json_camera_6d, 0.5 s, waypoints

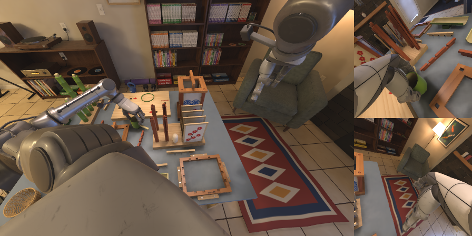R 272 -96 393, 0 67 75, 70 -53 48, 104, tips 9 -10 133, 25 112 135, 7 113 135, -11 113 131. L -251 19 716, 1 67 75, -96 -20 19, 49, tips 13 -17 134, 25 -82 135, 7 -83 136, -11 -76 131. Base. Head 44 48. Camera 607, 0 -66 -75
{"right": {"position": [0.272, -0.096, 0.393], "rotation": [-0.715, -0.522, 0.465, 0.699, -0.533, 0.476], "gripper": 0.104, "thumb": [0.009, -0.010, 0.133], "index": [0.025, 0.112, 0.135], "middle": [0.007, 0.113, 0.135], "ring": [-0.011, 0.113, 0.131]}, "left": {"position": [-0.251, 0.019, 0.716], "rotation": [-0.277, 0.717, -0.639, -0.961, -0.202, 0.190], "gripper": 0.049, "thumb": [0.013, -0.017, 0.134], "index": [0.025, -0.082, 0.135], "middle": [0.007, -0.083, 0.136], "ring": [-0.011, -0.076, 0.131]}, "base": [0.000, 0.000, 0.000], "head": [0.774, 0.842]}

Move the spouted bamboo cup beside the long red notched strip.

{"right": {"position": [0.272, -0.096, 0.393], "rotation": [-0.715, -0.523, 0.465, 0.699, -0.534, 0.475], "gripper": 0.104, "thumb": [0.009, -0.010, 0.133], "index": [0.025, 0.112, 0.135], "middle": [0.007, 0.113, 0.135], "ring": [-0.011, 0.113, 0.131]}, "left": {"position": [-0.251, 0.013, 0.709], "rotation": [-0.272, 0.716, -0.643, -0.962, -0.202, 0.182], "gripper": 0.060, "thumb": [0.012, -0.011, 0.134], "index": [0.026, -0.090, 0.135], "middle": [0.007, -0.091, 0.136], "ring": [-0.011, -0.086, 0.131]}, "base": [0.000, 0.000, 0.000], "head": [0.774, 0.842]}
